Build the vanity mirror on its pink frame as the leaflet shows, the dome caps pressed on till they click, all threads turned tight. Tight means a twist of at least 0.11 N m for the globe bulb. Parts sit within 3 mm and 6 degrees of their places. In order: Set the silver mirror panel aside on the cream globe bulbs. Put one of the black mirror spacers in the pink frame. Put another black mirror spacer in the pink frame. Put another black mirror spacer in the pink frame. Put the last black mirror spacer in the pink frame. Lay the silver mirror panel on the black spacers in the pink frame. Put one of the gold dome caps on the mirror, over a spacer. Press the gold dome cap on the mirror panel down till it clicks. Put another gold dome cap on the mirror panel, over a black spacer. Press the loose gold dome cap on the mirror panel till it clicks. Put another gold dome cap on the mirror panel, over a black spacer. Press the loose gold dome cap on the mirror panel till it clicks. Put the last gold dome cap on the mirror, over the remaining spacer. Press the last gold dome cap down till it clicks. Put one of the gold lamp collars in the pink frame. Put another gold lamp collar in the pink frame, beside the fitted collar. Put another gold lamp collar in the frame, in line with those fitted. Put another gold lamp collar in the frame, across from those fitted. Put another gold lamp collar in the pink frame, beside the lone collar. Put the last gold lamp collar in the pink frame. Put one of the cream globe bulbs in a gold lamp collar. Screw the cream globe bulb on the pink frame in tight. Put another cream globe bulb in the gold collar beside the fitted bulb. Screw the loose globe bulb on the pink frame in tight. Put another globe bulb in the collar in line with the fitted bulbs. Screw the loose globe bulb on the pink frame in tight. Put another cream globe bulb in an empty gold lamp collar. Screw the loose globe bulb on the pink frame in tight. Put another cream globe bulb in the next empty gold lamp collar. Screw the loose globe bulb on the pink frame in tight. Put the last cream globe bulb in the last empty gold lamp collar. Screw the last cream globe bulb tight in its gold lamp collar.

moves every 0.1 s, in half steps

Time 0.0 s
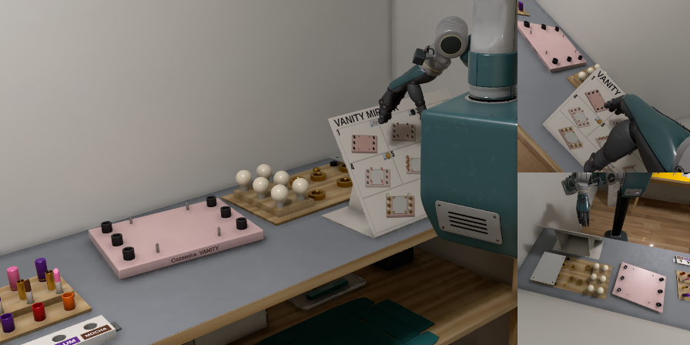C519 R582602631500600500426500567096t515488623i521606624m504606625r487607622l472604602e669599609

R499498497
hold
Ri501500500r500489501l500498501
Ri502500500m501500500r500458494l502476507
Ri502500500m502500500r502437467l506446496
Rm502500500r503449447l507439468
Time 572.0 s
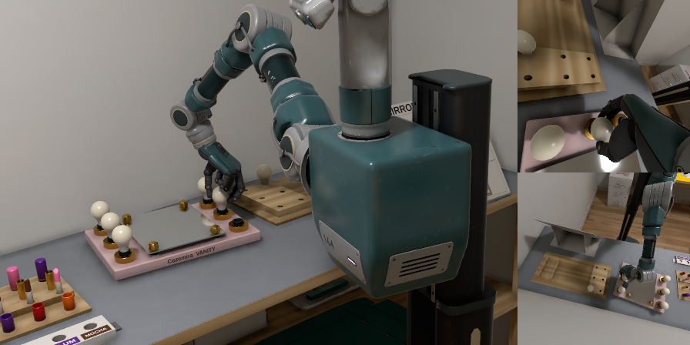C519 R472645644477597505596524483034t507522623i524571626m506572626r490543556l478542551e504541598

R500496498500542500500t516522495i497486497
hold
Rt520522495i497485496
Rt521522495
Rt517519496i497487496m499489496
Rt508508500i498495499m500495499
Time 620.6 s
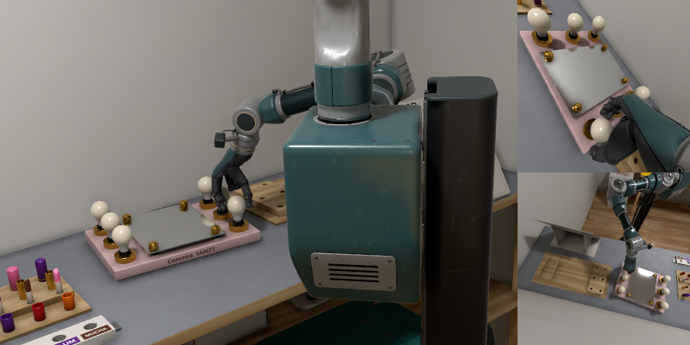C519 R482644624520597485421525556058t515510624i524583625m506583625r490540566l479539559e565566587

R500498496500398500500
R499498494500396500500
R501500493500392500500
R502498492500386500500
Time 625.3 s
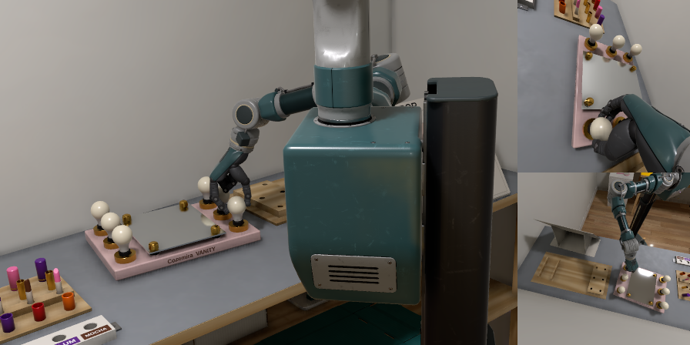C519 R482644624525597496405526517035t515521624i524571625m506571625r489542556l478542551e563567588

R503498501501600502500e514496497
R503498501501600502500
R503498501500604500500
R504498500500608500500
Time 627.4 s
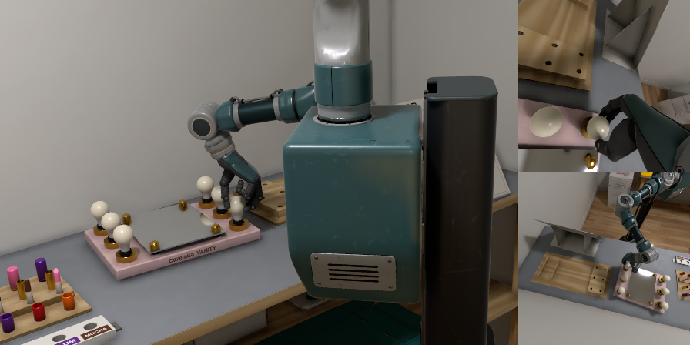C519 R483644624476597498596524512031t510524623i524572626m506567625r489543556l478542551e544576591

Rt500499500i500501500m500501500
Rt501498500i500502500m500502500
Rt502498500i500502500m500502500
Rt502495500i500505500m500506500r500500501l500500501
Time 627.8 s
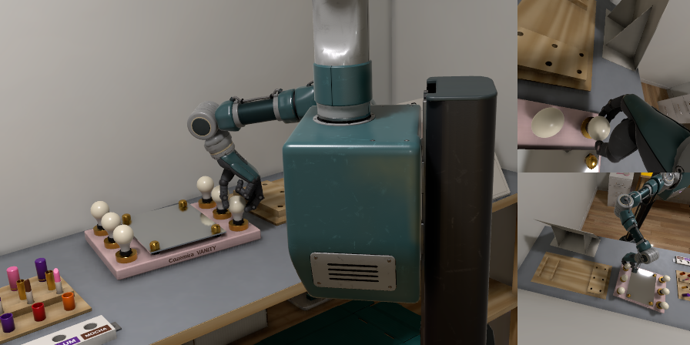C519 R482644624476597498596524511037t509521623i524575626m506571625r489542556l478542551e544576591

Rt504489501i500509500m500513500r500499502l500499504
Rt504488501i499509500m500516500r500498506l500499503
Rt504492501m500509500r500499504l501498505
Rt502497500i500502500l501500503
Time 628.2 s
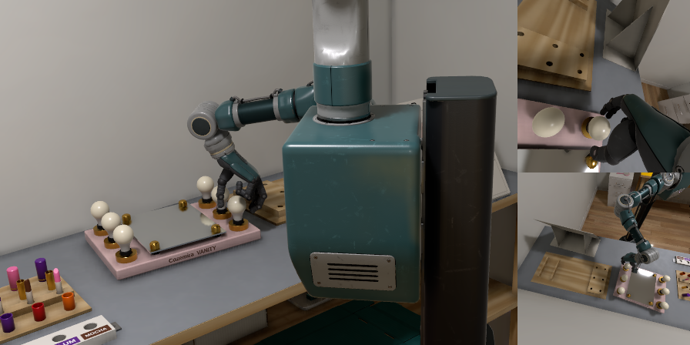C519 R482644624476597498596524512061t514509625i523585626m506585625r490541561l478540556e544576591

Rm500499500r500500502l500500503
Rl500500502
Rr500500502
R502496499r500500502l501500501
R502486499r500500502l501500501
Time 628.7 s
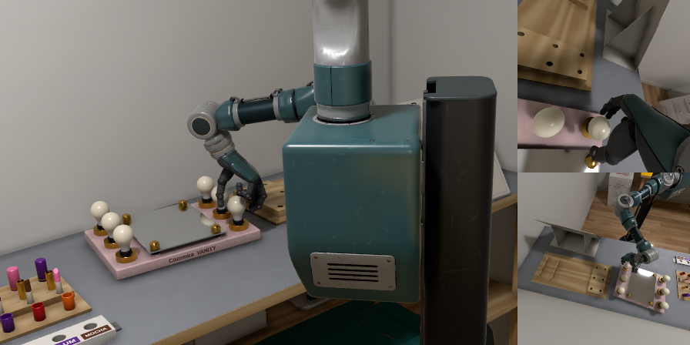C519 R482644625476597498596524512060t514509624i524585626m506585625r490541564l478540558e544576591

R501472497r500500502
R502452495
R503436496r500499501l500499501
R508418493501492502500
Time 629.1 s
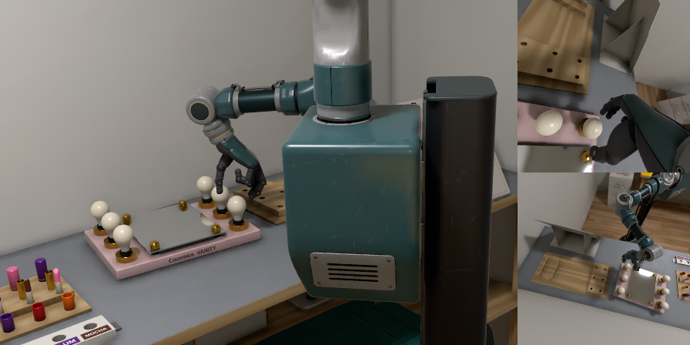C519 R482635624476597498596524512060t514509624i524585626m506585625r490541565l478539559e545575591

R516410487499478503500
R533418473498456505500
R548438463497434506500l501500500
R559460457497422506500e599470476
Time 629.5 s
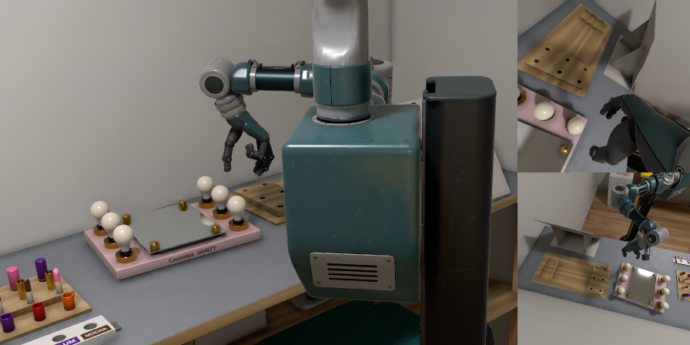C519 R489619619475596488585528544060t514509624i524585626m506584625r490540566l479539560e556569590

R560474456495418507500e603476467
R558486455492418507500e597478461
R557492453492418507500e596480455
R557498453493416504500e587480451
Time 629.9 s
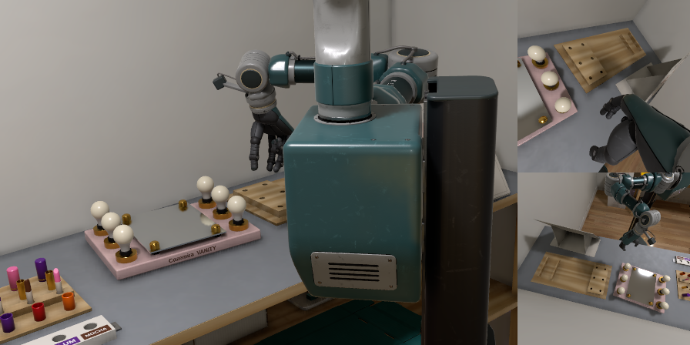C519 R500616610481594473553533578060t514509624i524585626m506584625r490540566l479539560e576565582

R557500453491416505500e581486447
R557504453491416500500e573488447
R554504453491418500500e569498447
R550506455491422500500
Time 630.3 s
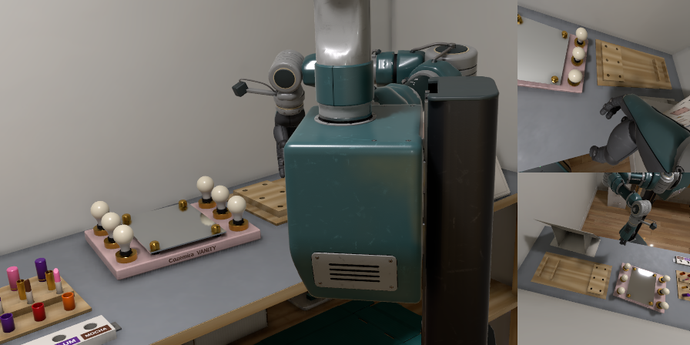C519 R513617599503592460495540592060t514509624i524585626m506584625r490540566l479539560e592562571

R545508457490426499500
R539506463492436498500
R531506469495448498500
R523504476497460499500
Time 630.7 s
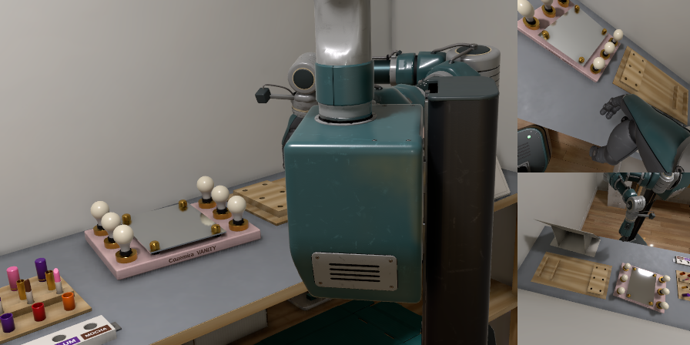C519 R522618593520590461459544580060t514509624i524585626m506584625r490540566l479539560e600562563

R517502482499470498500
R510500490499484498500
hold
hold
hold
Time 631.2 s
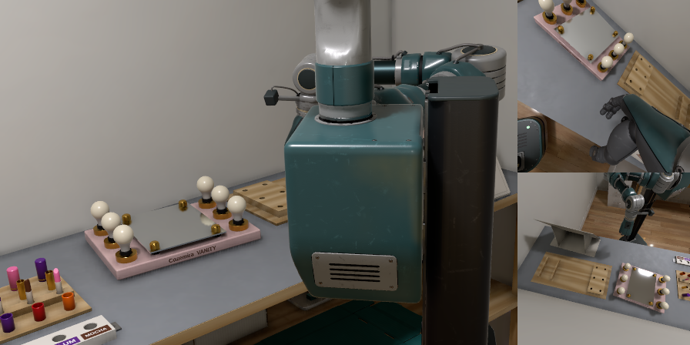C519 R524618591525589462451545575060t514509624i524585626m506584625r490540566l479539560e602562561

hold
hold
R496500497
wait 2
R497500499
hold
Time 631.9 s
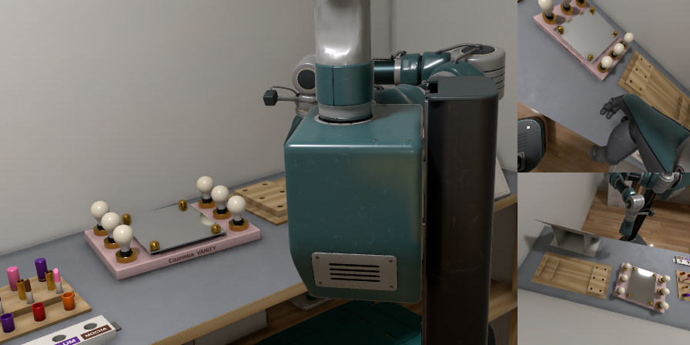C519 R524618591525589462451545575060t514509624i524585626m506584625r490540566l479539560e602562561

hold
B499499499
B494496497
B486491494
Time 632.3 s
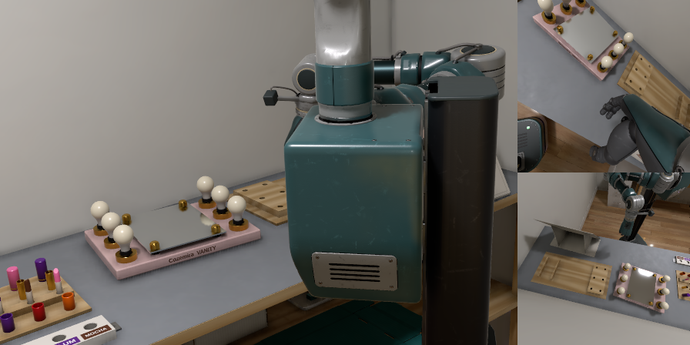C519 R524619592525589462452545575060t514509624i524585626m506584625r490540566l479539560e603562562

B476484491
B468479487
B461474483
B455471480
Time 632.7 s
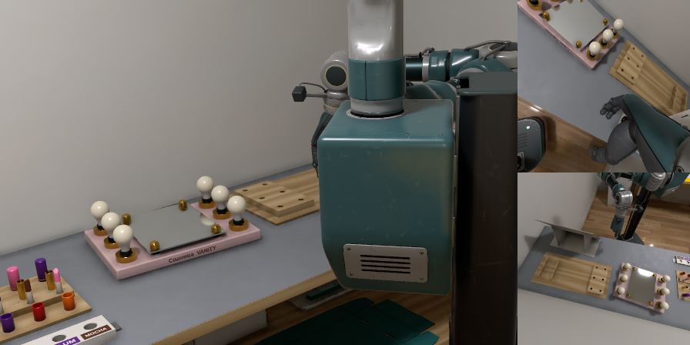C519 R542619597524589461454545576060t514509624i524585626m506584625r490540566l479539560e619562564

B449467479
B445464477
B441462475
B439461474
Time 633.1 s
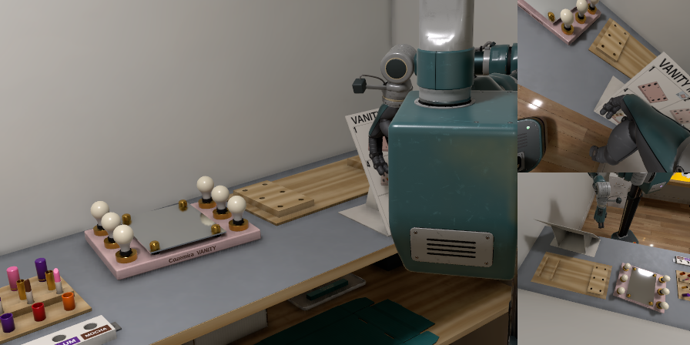C519 R575619605521589460459545579060t514509624i524585626m506584625r490540566l479539560e650562567

B438460474
B438460474
B440461474
B442462476
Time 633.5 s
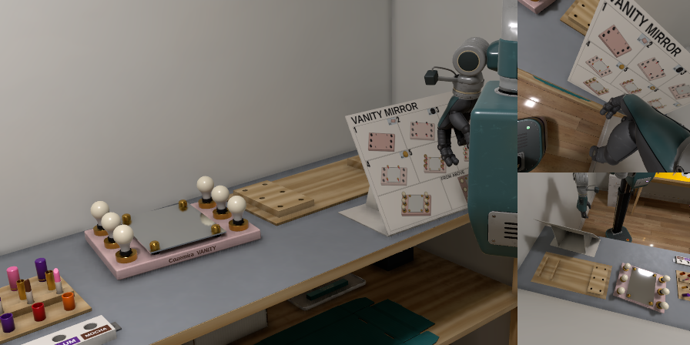C519 R615619612518589459465545582060t514509624i524585626m506584625r490540566l479539560e686562569

B446464477
B450467479
B456472481
B462476484
